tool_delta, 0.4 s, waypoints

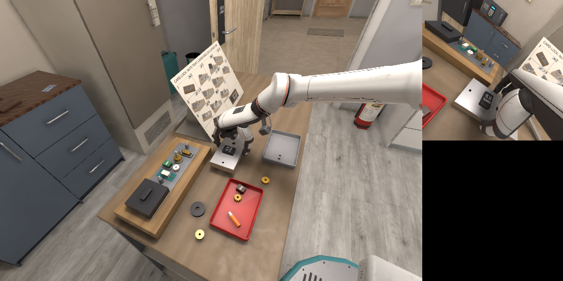R 41 532 494, -2 100 0, -90 -2 43, 53, tips 22 16 177, 21 119 178, 9 61 96, -14 57 86, -30 57 77. Base. Camera 581, -5 70 71, 100 7 0

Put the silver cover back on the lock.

R545545446500500500485t503552488i506447487m500501494r500501496l499502495 B500500500
